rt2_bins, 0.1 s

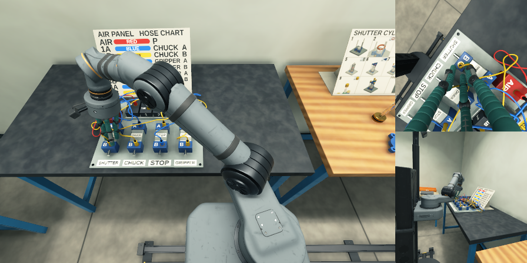R 409 497 76, -19 15 -97, 18 98 12, 26. Base. Head 0 55. Camera 12 169 689, 57 0 -82, 0 -100 0

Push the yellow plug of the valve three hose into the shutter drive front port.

0 128 127 138 128 128 128 190 128 128 128 128 128
